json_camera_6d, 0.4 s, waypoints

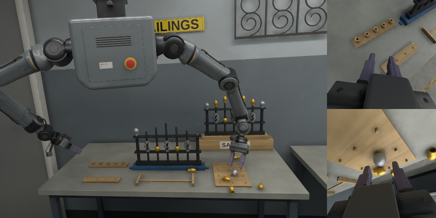R 397 307 1351, -25 95 -19, 80 9 -59, 48. L -488 235 1406, 61 54 59, 62 15 -77, 29. Base. Camera 1468, -6 -97 -24
{"right": {"position": [0.397, 0.307, 1.351], "rotation": [0.545, 0.306, 0.781, 0.799, 0.092, -0.594], "gripper": 0.048}, "left": {"position": [-0.488, 0.235, 1.406], "rotation": [0.504, -0.829, 0.243, 0.616, 0.147, -0.774], "gripper": 0.029}, "base": [0.000, 0.000, 0.000]}

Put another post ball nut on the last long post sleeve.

{"right": {"position": [0.392, 0.344, 1.353], "rotation": [0.532, 0.330, 0.779, 0.804, 0.091, -0.588], "gripper": 0.048}, "left": {"position": [-0.489, 0.235, 1.406], "rotation": [0.504, -0.829, 0.243, 0.616, 0.148, -0.774], "gripper": 0.029}, "base": [0.000, 0.000, 0.000]}
